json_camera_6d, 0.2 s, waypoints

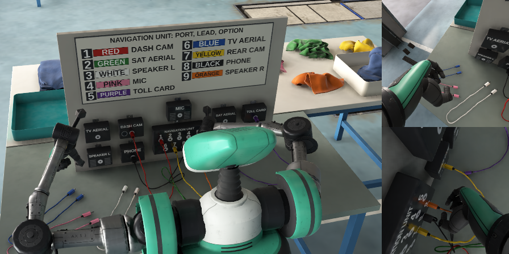R 19 108 1932, -64 42 65, 77 36 52, 10, tips 18 30 106, 18 65 108, 6 43 74, -10 41 66, -22 39 60. L -387 128 1596, 34 64 69, 88 4 -47, 12, tips 17 -28 107, 17 -66 108, 6 -44 75, -10 -40 66, -22 -39 59. Base. Camera 1272, 3 -82 -57
{"right": {"position": [0.019, 0.108, 1.932], "rotation": [0.017, -0.830, 0.557, 0.772, 0.365, 0.520], "gripper": 0.010, "thumb": [0.018, 0.030, 0.106], "index": [0.018, 0.065, 0.108], "middle": [0.006, 0.043, 0.074], "ring": [-0.010, 0.041, 0.066], "little": [-0.022, 0.039, 0.060]}, "left": {"position": [-0.387, 0.128, 1.596], "rotation": [0.322, -0.771, 0.549, 0.884, 0.038, -0.466], "gripper": 0.012, "thumb": [0.017, -0.028, 0.107], "index": [0.017, -0.066, 0.108], "middle": [0.006, -0.044, 0.075], "ring": [-0.010, -0.040, 0.066], "little": [-0.022, -0.039, 0.059]}, "base": [0.000, 0.000, 0.000]}

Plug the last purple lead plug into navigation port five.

{"right": {"position": [0.025, 0.110, 1.919], "rotation": [0.011, -0.833, 0.553, 0.782, 0.352, 0.514], "gripper": 0.012, "thumb": [0.018, 0.028, 0.106], "index": [0.017, 0.065, 0.108], "middle": [0.006, 0.044, 0.075], "ring": [-0.010, 0.041, 0.066], "little": [-0.021, 0.039, 0.060]}, "left": {"position": [-0.386, 0.128, 1.595], "rotation": [0.323, -0.771, 0.549, 0.884, 0.038, -0.466], "gripper": 0.012, "thumb": [0.017, -0.028, 0.106], "index": [0.017, -0.067, 0.107], "middle": [0.006, -0.043, 0.075], "ring": [-0.010, -0.041, 0.066], "little": [-0.021, -0.039, 0.059]}, "base": [0.000, 0.000, 0.000]}
